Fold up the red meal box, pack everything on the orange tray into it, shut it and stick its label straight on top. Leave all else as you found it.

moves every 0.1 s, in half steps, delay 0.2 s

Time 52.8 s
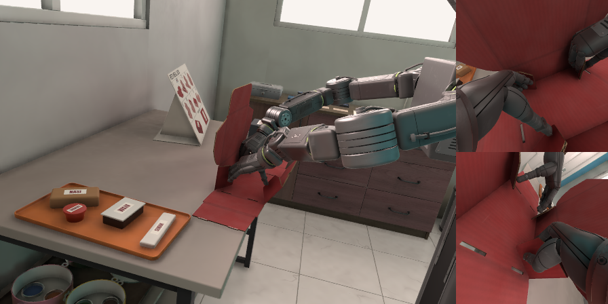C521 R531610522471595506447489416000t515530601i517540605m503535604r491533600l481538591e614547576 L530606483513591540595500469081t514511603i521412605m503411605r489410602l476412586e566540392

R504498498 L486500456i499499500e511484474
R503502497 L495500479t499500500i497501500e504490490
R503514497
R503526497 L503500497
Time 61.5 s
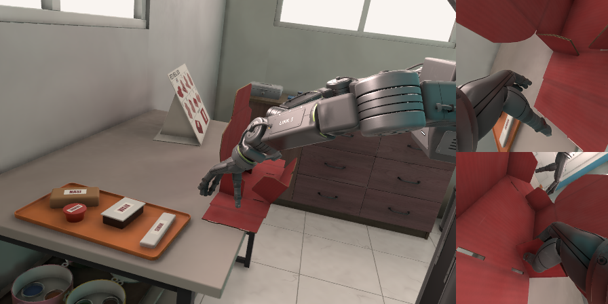C521 R532610522471595506447489416000t515530601i517540605m503536604r491533600l481539591e615547576 L511603445494598481575492434081t512511603i517411604m504410605r489410602l476412586e568524383

L564512497537474505500
L561510497537474505500
L562512496537474505500e550534451
L564510500537476505500
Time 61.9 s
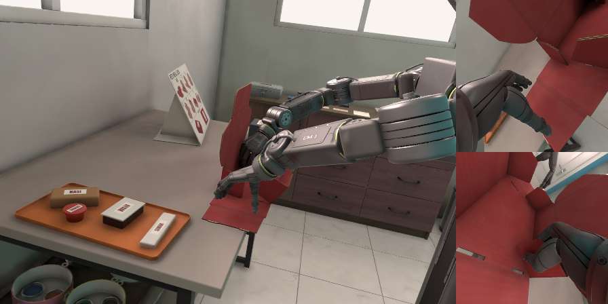C521 R532610522471595506447489416000t515530601i517540605m503536604r491533600l481539591e615547576 L522605445492600500583507445081t512511603i517411604m504410605r489410602l476412586e576530372

L565510501534476508500
L562516493527480515500
L556524479520486525500
L550534468511492535500
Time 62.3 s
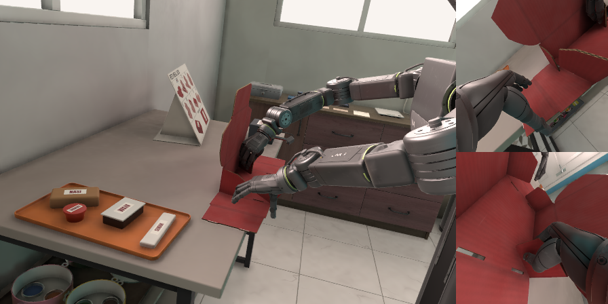C521 R532610522471595506447489416000t515530601i517540605m503536604r491533600l481539591e615547576 L534607445487597520590520461081t512511603i517411604m504410605r489410602l476412586e585537364

L549540461504494540500
L551538458500496544500
L554536458500496544500
L540544469501496545500
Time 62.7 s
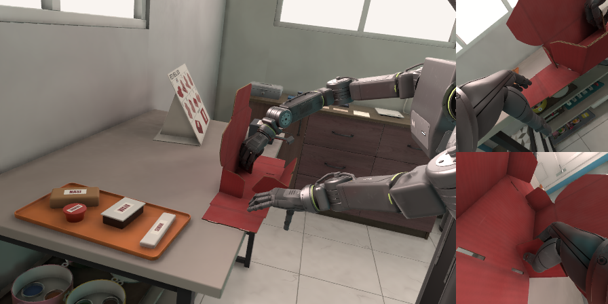C521 R532610522471595506447489416000t515530601i517540605m503536604r491533600l481539591e615547576 L542611440468591526587539470081t512511603i517411604m504410605r489410602l476412586e593543359

L521560481504498545500
L508576494508498544500e488578544
L500584503510500542500e492590555
L480578512511500538500e502594559
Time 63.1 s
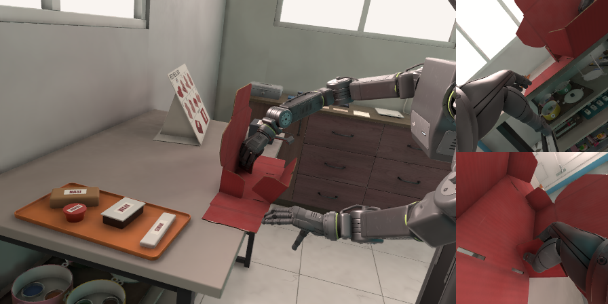C521 R532610522471595506447489416000t515530601i517540605m503536604r491533600l481539591e615547576 L549618434444579525574561473081t512511603i517411604m504410605r489410602l476412586e597550359

L459566517509500534500e510588556
L448536517508500524500e511562541
L448502514505500515500e509532520
L469458506
